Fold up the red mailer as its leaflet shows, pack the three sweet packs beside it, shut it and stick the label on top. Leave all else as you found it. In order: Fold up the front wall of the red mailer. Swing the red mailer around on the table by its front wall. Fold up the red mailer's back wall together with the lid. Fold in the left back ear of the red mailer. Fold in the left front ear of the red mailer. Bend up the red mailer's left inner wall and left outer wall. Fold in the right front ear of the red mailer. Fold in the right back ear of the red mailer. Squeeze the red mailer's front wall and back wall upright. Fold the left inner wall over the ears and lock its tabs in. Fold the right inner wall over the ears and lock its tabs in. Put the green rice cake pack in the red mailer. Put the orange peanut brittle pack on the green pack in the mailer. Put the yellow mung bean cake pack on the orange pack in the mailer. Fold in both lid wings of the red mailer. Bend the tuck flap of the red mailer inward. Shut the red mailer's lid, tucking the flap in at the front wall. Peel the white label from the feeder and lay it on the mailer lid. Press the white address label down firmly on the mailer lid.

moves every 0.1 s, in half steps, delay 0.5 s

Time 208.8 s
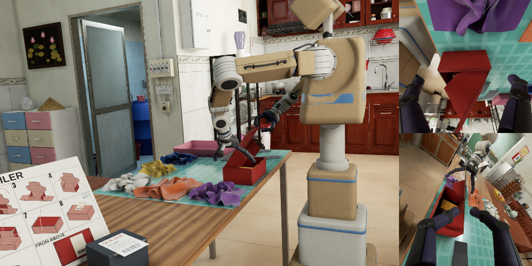C509 R569569672437534430428441536014t500483644i500513644e655511741 L533596619524585547410501544126t500586639i500415640e526502542

R493498478 L508518507t500496502i500508503
R493498480 L508516507t500502499i500495498e503510520
R495496481 L505514508
R495496481 L505514508
R496498483t500505500i500495500 L505512504t500494504i500504503
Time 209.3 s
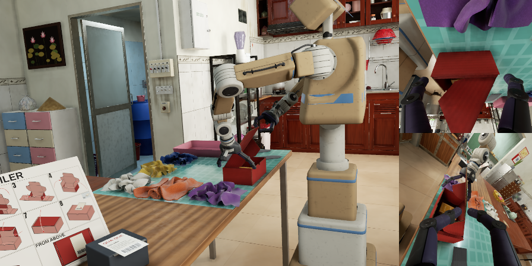C509 R567569666437534430429440535016t500483646i500515646e652513740 L535603623524585547410501544126t500581642i500422644e526508547

L504504501
Rt500505500i500495500 Lt500493504i500503502
Rt500505500i500495500 Li500511504
Rt500505500i500495500 Lt500485505i500527508
Rt500505500i500495500 Lt500475507i500544509
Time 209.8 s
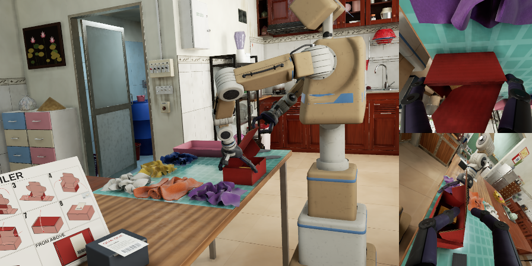C509 R565569662437534430428440535019t500482646i500517647e648515739 L536608626524585547410501544126t500582642i500418642e527511550

Rt500505500i500495500 Lt500472506i500545507
Rt500505500i500499500 Lt500470507i500547507
R501498496503500508500t500506497i500490495
R503500497508498523500t500514492i500476487
R506504496514498536500t500521486i500465477 Lt500471506
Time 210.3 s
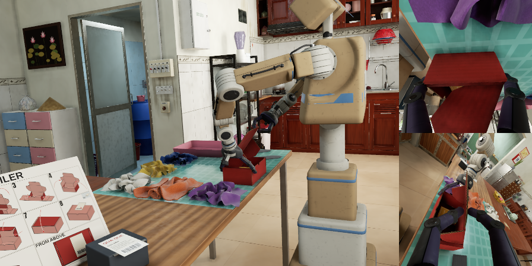C509 R565569662437534430429440535003t500490646i500510647e648515739 L536607626524585547410500544126t500574646i500426645e527510550

R510506495517496543500t500522486i500465477
R513508494520494548500e502530490
R513510494520494548500e498530489
R514512492519492550500t500521487i500465477e497536486
R516514493518492548500e493536484
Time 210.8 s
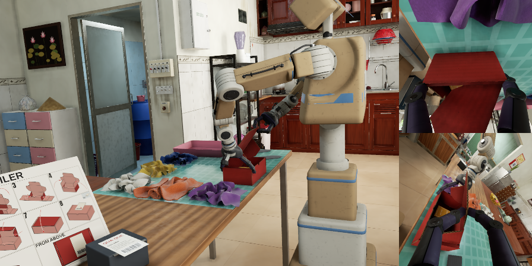C509 R565569662434530431435431532000t500494645i500508646e649516739 L536607626524585547410500544126t500573646i500426645e527510551

R516518491520490548500
R516520493520488548500
R514522492520486547500
R511524494523482545500
R508524495524480542500
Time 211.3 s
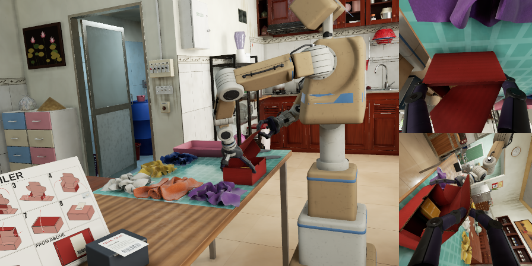C509 R568572660429510430474404513000t500495645i500508646e649526736 L536607626524585547410500544126t500572646i500426645e527510551

R506526496526478542500
R501524498527478541500
R496524500530476538500
R494516500523482528500
R496506499514490514500
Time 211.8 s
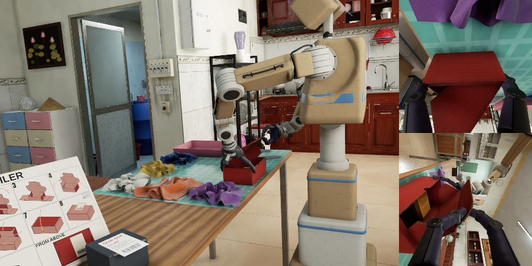C509 R572579658439497421515401493000t500495645i500509647e645534731 L536607626523585547410500544126t500572646i500426645e527510551

R498500499
hold
hold
R494508500515488512500
R489516502527480524500t500520488i500463475
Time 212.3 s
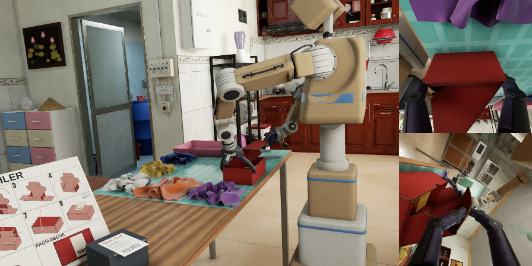C509 R572584658454498411544412479000t500495644i500509647e638535728 L536607626523585548410500543126t500572646i500426645e527510550

R483518504526480521500 Li500548506
R486516503517486511500
R494506500504494495500
R501496496491502479500t500515492i500471483
R504490495484508470500t500505498i500489496
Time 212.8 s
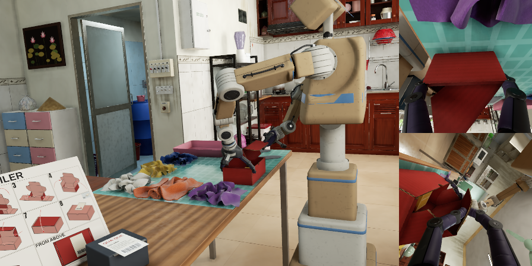C509 R571586659460503408552419474000t500495644i500509647e634534728 L536607626523585548410500543126t500572646i500426645e527510550

R507486494480510469500t500499500i500501500e514508501
R507486494480512469500t500497500i500503500
R507486498481512471500t500499500i500499500
R516488515483512476500t500498500i500500499
R523492535489510483500t500491501i500507499
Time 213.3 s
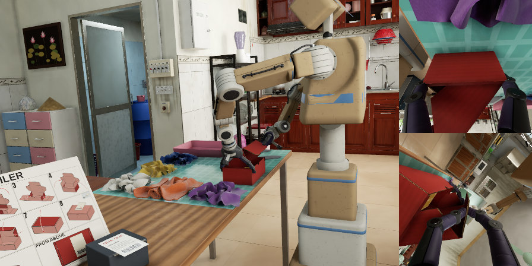C509 R571588659465506407550417476000t500495644i500509647e632534726 L536607626523585548410500543126t500572646i500426645e527510550

R522486543499504491500t500477501i500520498
R517480539509500499500t500474501i500527497
R501468520523492511500i500519499
R487460501539484522500i500508500
R480456492547480527500t500497500i500500501e475416525
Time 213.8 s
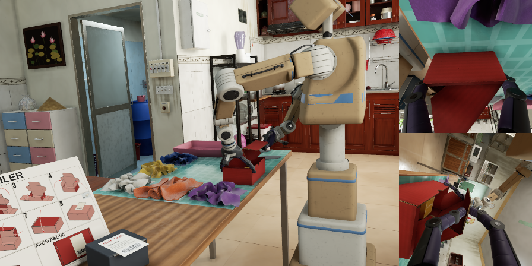C509 R574585663455500411526404487007t500491645i500515648e640534729 L536607626523585548410500543126t500572646i500426645e527510550

R480456492550480530500i500498501e490426520
R480454490550478530500e490432513
R480454490551478529500e482430508
R481454488551478529500e481434504
R479454488551478529500
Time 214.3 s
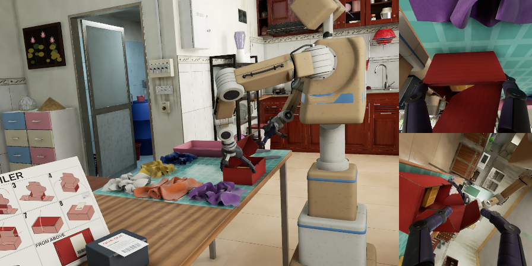C509 R573577667461518410539414466055t500465646i500537646e639518737 L536607626523585548410500543126t500572646i500426645e527510550

R479452488551478529500
R481456488551480529500
R481456488551480529500
R481456488550480530500
R482456486550478530500e463424468
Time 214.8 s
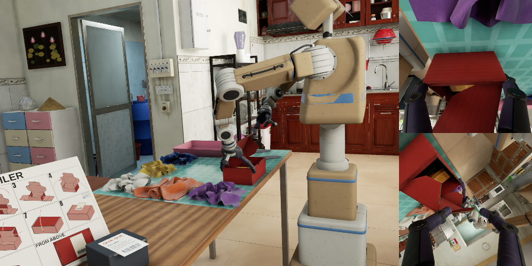C509 R568567666469549419567450444054t500465646i500535647e636500739 L536607626523585547410500543126t500572646i500426645e527510550

R482458486547480527500
R485464490541484522500
R490472492531488519500
R496484494517494511500
hold
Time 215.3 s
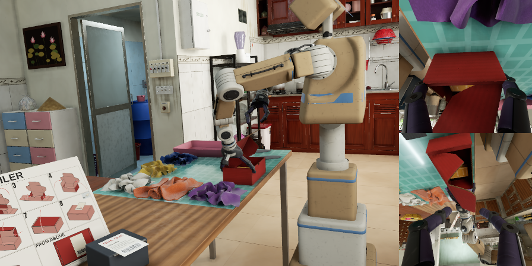C509 R562557664465573441585498447054t500465646i500535647e629481734 L536607626523585547410500543126t500572646i500426645e527510550

Lt500473506i500549506
hold
hold
hold
hold
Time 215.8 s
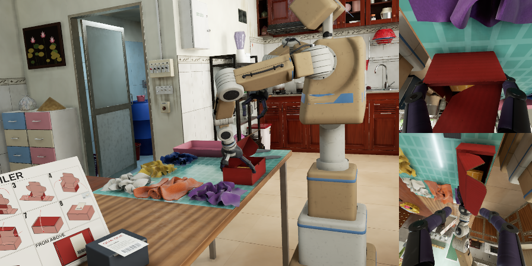C509 R559551663459580456588521457054t500465646i500535647e624471729 L536607626523585548410500543126t500572646i500426645e527510551

R501498496
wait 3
R485506477511502494500
R466514455521504489500
R453520439528506488500
R453524434530508488500
R472530444523506492500e429492397
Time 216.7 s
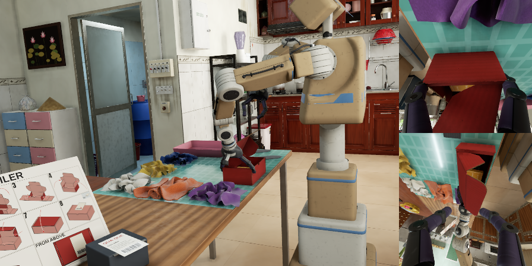C509 R559551663459580456588521456054t500465646i500535647e624471729 L536607626523585547410500543126t500572646i500426645e527510550

R495534464513502499500e458506436
R508538480507502505500
R513538484
R517534485502500507500
R521532489503500508500
